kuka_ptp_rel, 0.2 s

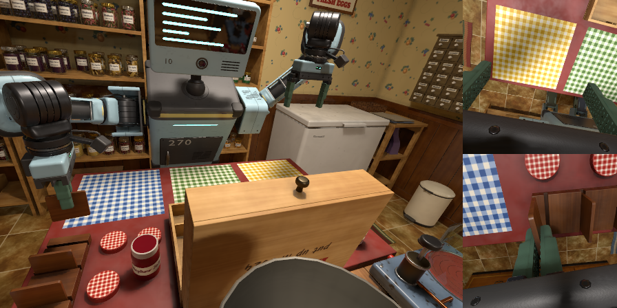R joints 144 55 -92 94 -77 104 -56, 527 -339 133, 1 0 -100, 99 11 1, 4. L joints 15 136 53 95 -42 106 -138, 408 287 321, 0 0 -100, 0 -100 0, 110. Torso joints 311. Base. Camera 978 -167 468, -83 34 -45, 32 94 11

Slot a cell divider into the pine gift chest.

R: PTP_REL {A1 0.33, A2 -2.20, A3 1.75, A4 1.74, A5 1.48, A6 0.98, A7 -3.61}
R: GRIP(0.0)
L: PTP_REL {A1 0.02, A2 0.06, A3 0.03, A4 -0.07, A5 0.03, A6 0.04, A7 0.01}
